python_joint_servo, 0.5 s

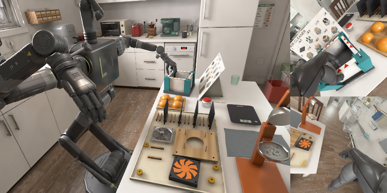R joints 90 108 -50 128 90 -92 41, 275 -455 1160, 0 0 -100, 94 -35 0, 96, tips 15 -12 123, 21 106 124, 4 106 125, -13 107 122, -28 104 102. L joints 101 108 -115 97 100 -41 -26, 318 580 884, -2 1 -100, -99 14 2, 19, tips 15 -28 125, 24 -62 125, 7 -62 125, -10 -42 56, -22 -42 51. Torso joints 306. Base. Camera 600 -840 1452, -31 83 -47, 95 32 -6
right.servo_j([1.573, 1.878, -0.872, 2.243, 1.569, -1.605, 0.711])
right.gripper.move(0.096)
right.move_thumb(0.015, -0.012, 0.123)
right.move_index(0.021, 0.106, 0.124)
right.move_middle(0.004, 0.106, 0.125)
right.move_ring(-0.013, 0.107, 0.122)
right.move_little(-0.028, 0.104, 0.102)
left.servo_j([1.771, 1.880, -2.011, 1.694, 1.747, -0.719, -0.451])
left.gripper.move(0.019)
left.move_thumb(0.015, -0.028, 0.125)
left.move_index(0.024, -0.062, 0.125)
left.move_middle(0.007, -0.062, 0.125)
left.move_ring(-0.010, -0.042, 0.056)
left.move_little(-0.022, -0.042, 0.051)
torso.move(0.306)
base.move(0.000, 0.000, 0.000)

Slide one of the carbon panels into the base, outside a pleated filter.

left.gripper.move(0.026)
left.move_thumb(0.015, -0.026, 0.124)
left.move_index(0.024, -0.067, 0.125)
left.move_middle(0.007, -0.067, 0.125)
left.move_ring(-0.010, -0.041, 0.065)
left.move_little(-0.021, -0.040, 0.058)
